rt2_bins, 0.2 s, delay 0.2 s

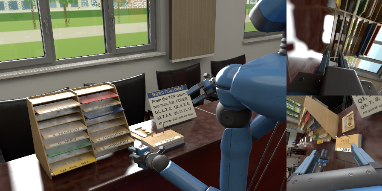R 589 -87 1031, 49 70 -51, 25 -68 -69, 94. L 583 315 834, 99 3 -16, 16 0 99, 26. Base. Camera -483 953 1509, 79 -53 -30, -57 -82 -3

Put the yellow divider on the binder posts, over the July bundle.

0 128 128 128 128 128 128 0 135 164 127 129 126 126 183 128 128 128
